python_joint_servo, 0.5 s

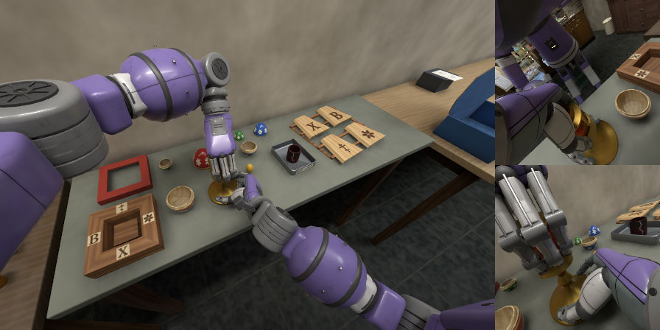R joints 31 22 -40 119 -17 -53 106, 486 -8 833, 44 68 -59, 85 -53 2, 49, tips 24 4 124, 18 90 125, 7 45 63, -10 43 56. L joints 114 4 -97 52 121 -106 -127, 490 6 927, 0 0 -100, 100 6 0, 51, tips 19 -14 125, 22 -80 125, 2 -80 125, -13 -73 122. Torso joints 416. Base. Head -10 49. Camera 168 -13 1294, 65 -11 -75, -17 -99 0
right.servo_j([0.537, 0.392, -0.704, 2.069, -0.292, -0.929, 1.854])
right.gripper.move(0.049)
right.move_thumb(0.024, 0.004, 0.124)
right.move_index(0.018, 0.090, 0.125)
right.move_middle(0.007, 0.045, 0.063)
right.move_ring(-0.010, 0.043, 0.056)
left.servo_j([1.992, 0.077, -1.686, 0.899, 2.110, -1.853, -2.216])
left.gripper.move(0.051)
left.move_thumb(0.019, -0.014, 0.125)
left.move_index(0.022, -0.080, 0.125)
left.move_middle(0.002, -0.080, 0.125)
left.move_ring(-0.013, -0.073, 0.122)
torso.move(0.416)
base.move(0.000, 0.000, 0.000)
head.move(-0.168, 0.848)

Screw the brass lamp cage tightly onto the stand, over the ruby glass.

right.servo_j([0.546, 0.395, -0.706, 2.081, -0.262, -0.962, 1.834])
right.gripper.move(0.055)
right.move_thumb(0.012, -0.002, 0.125)
right.move_index(0.016, 0.094, 0.125)
right.move_middle(0.007, 0.043, 0.073)
right.move_ring(-0.010, 0.041, 0.065)
left.servo_j([2.007, 0.074, -1.675, 0.899, 2.114, -1.874, -2.216])
left.gripper.move(0.061)
left.move_thumb(0.018, -0.007, 0.125)
left.move_index(0.021, -0.087, 0.125)
left.move_middle(0.003, -0.087, 0.126)
left.move_ring(-0.013, -0.082, 0.121)
